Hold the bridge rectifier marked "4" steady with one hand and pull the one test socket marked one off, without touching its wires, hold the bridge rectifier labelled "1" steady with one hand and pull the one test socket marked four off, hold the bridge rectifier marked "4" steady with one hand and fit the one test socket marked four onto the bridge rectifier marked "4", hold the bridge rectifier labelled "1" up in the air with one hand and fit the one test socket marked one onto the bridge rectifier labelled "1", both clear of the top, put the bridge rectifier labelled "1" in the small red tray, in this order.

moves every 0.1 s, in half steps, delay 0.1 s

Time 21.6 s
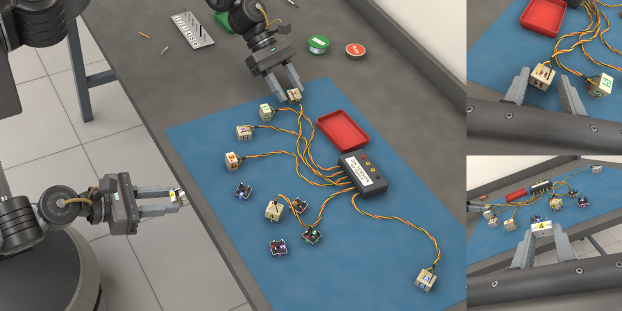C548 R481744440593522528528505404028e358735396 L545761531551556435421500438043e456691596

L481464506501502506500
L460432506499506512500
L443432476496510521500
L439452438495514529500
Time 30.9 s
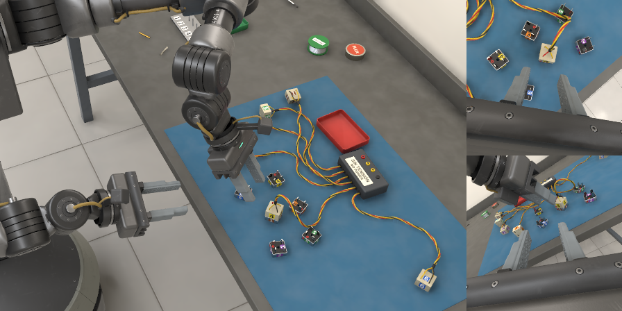C548 R484742439591523535530525408043e361734398 L519749450546587480459500409043e505678520

L498498498
hold
hold
hold
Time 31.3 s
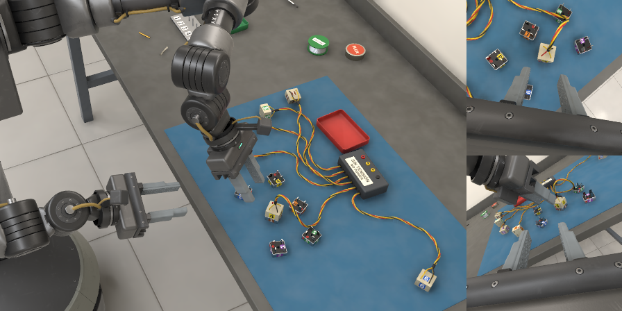C548 R484742439591523535530525408043e360734397 L519749450546587480459500409043e505678519

L515522492
L531544485500498500500e503512490
L537546484e502512486
L537534484e501508494
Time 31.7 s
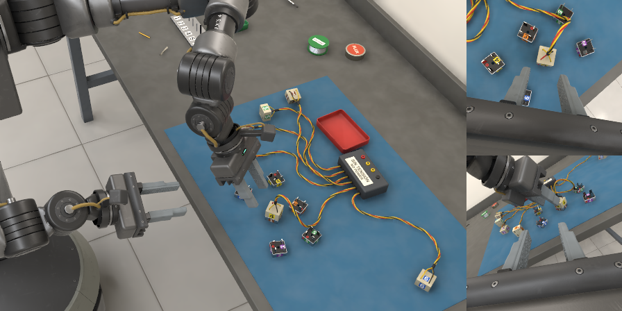C548 R484742439591524535530525408043e360734397 L523755448546587480460500408043e506679517

L533520484
L529512487
L517506492
L506502497
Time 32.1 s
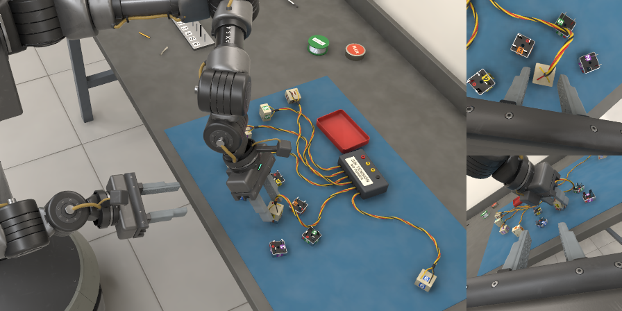C548 R484742439591523535530525408043e361734397 L530759445546587480460500408043e506681515

hold
hold
L500498500
hold
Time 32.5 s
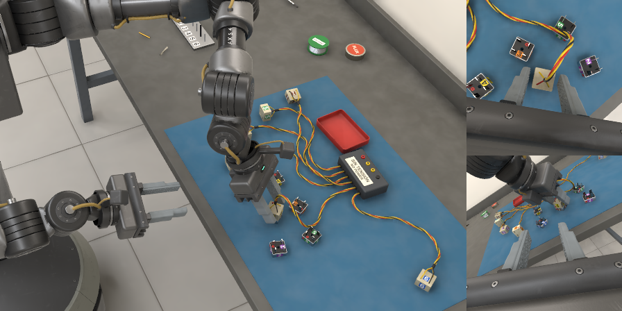C548 R484742439591523535530525408043e361734397 L530759445546587480460500408043e506681516

L500500500500500500460
L500500500500500500460
L500498500500500500460
L498498500500500500460
hold
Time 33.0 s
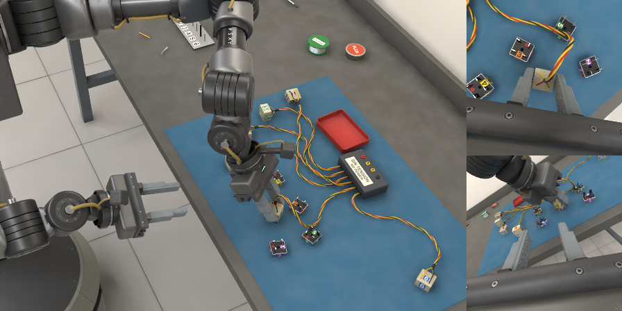C548 R484742439591524535530525408043e361734397 L530759445546587480460500408029e506681516

hold
L500500500
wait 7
L500498502
hold
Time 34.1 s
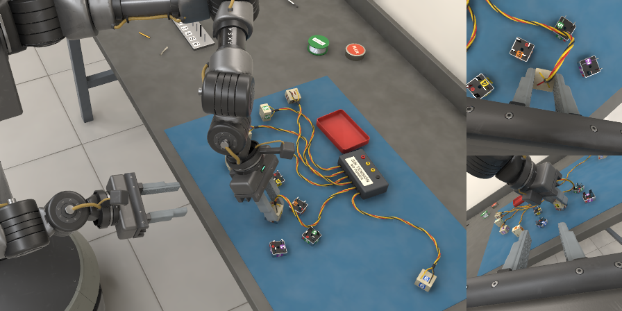C548 R484742439591524535530525408043e361734397 L530759445546587480460500408029e506681516

hold
hold
L498470500493506509500
L498442500488510519500
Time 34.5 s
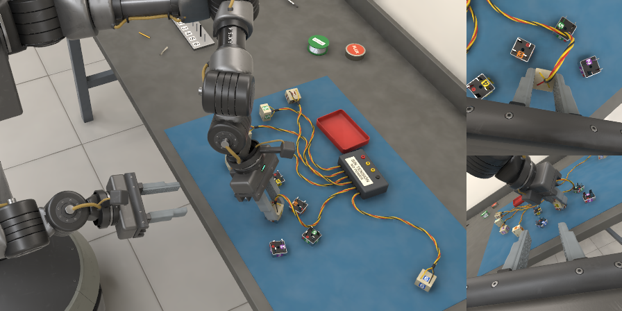C548 R484742439591523535530525408043e361734397 L530757445544587478459498409029e506681518

L498432502483512526500
L500436500481514530500
L501442494481516530500
R500500498 L501442490483516530500
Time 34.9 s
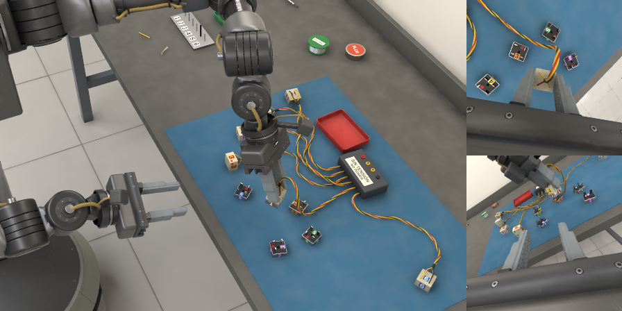C548 R484742439591524535530525408043e361734397 L530744445522590463452477415029e504681530

L497446490483514530500
L489448489481514530500
L481454488481514528500
L471462489481514528500
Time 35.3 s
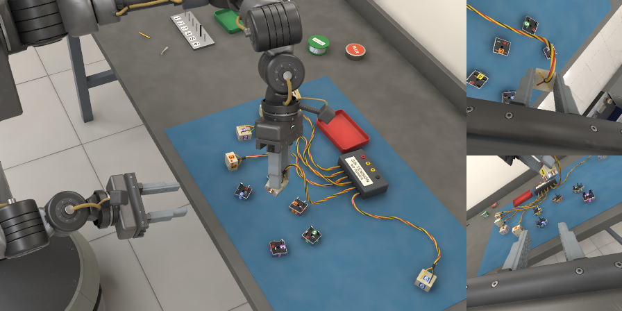C548 R484742439591524535530525408043e361734397 L528733442498587450451456425029e504681532

L461476490481514530500
L453484489481516530500
L447494492481516530500
L443502494481514530500
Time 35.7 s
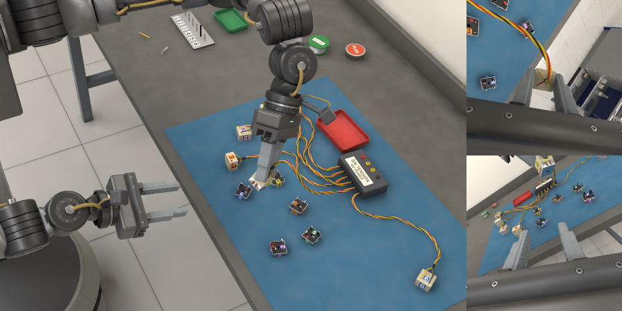C548 R484742439591524535530525408043e361734397 L519729440475576440455436437029e504683535

L443510498481514530500
L446516500481516530500
L450522503481514528500
L452526505483514528500
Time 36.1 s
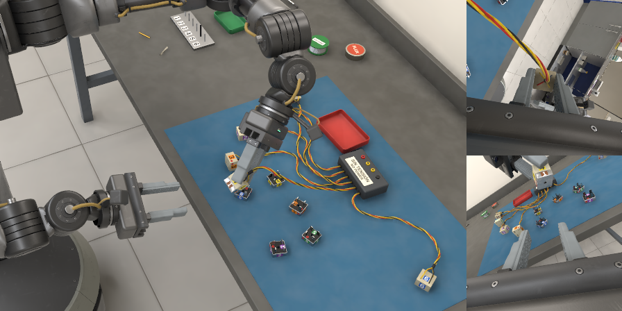C548 R484742439591524535530525408043e361734397 L508732440454560435464420451029e503689539

L456528507483512526500
L460530506485512526500
L461532508484512524500
L465528508486510522500
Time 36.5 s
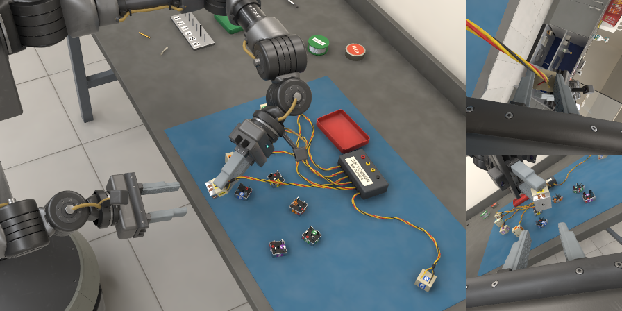C548 R484742439591524535530525408043e361734397 L499739441438543434476410464029e502693542

L476518505490506515500
hold
hold
hold
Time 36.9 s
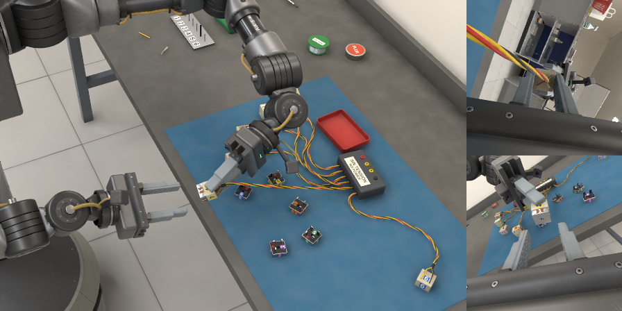C548 R484742439591524535530525408043e361734397 L497741442434535434482407469029e502694542

hold
hold
R500498502
hold
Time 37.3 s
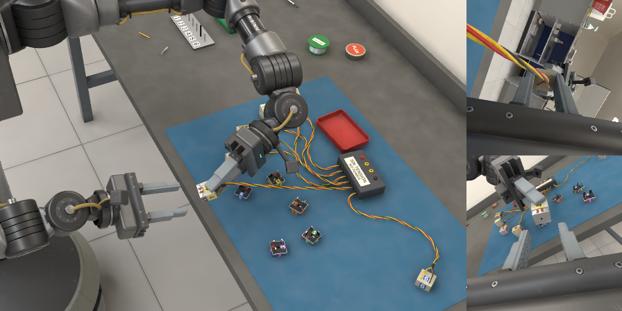C548 R484742439591524535530525408043e361734397 L497741442434535434482407469029e502694542

R498498502
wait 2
R500500500
hold
Re501482490
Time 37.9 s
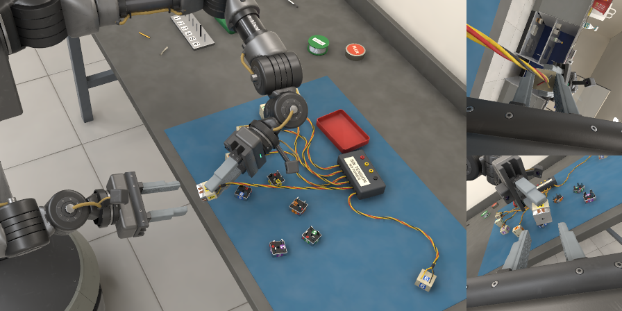C548 R484742439591524535530525408043e361734398 L497741442434535434482407469029e502694542

Re500472484
R510498503500500500495
R533500511e530476521
R548500517
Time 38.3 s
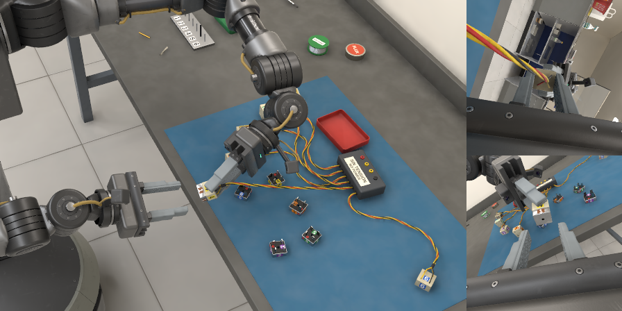C548 R486742440590524535530525408043e364729398 L497741442434535434482407469029e502694542

R542502516
R523504510
R508500503
hold
